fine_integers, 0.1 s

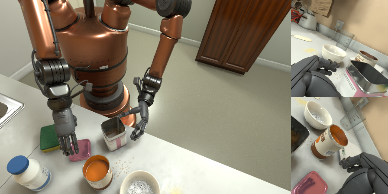R 635 -7 107, 0 0 -100, 99 14 0, 81, tips 12 -10 103, 18 87 105, 3 89 105, -11 90 102. L 587 158 74, 43 -86 -29, -90 -44 -2, 81, tips 13 11 103, 17 -89 104, 3 -90 106, -11 -90 102. Camera 910 158 620, -64 12 -76, 11 99 6
63502,-745,10663,20599,23669,37,8060,1232,-993,10339,1777,8719,10489,347,8945,10544,-1075,8979,10233,58685,15796,7423,17932,-11417,13501,8060,1292,1081,10310,1746,-8868,10437,313,-8980,10551,-1094,-9025,10225

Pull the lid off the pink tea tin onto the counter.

63439,-754,11216,20603,23672,21,8060,1239,-980,10365,1778,8861,10429,353,8954,10534,-1067,8920,10232,57469,18327,8875,17926,-11418,13500,8060,1304,1104,10351,1739,-8865,10447,322,-9050,10543,-1086,-9021,10229
